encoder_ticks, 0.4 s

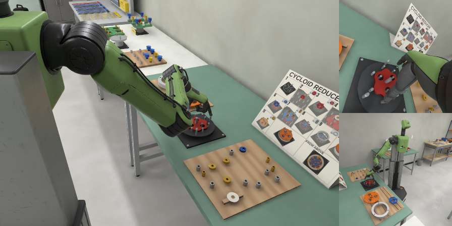R joints 6 41 92 -103 87, 404 -521 931, -7 -6 -100, -8 -99 6, 70, tips 15 -11 123, 15 105 124, 6 43 75, -10 41 66. Torso joints 812. Base. Camera -520 -332 1570, 82 -5 -56, -5 -100 2
2116,2515,3100,877,3043,70,15,-11,123,15,105,124,6,43,75,-10,41,66,812,0,0,2048

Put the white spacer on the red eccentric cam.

2115,2516,3100,878,3044,71,15,-12,123,15,106,124,6,43,75,-10,41,65,812,0,0,2040
